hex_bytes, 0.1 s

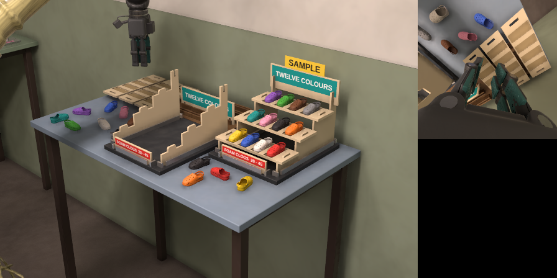R -238 621 1952, 0 100 0, 17 0 99, 29. Base. Camera 793, -1 43 90, 100 2 0

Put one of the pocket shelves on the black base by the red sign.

87A8B085F7E77F08D5BCE800800800
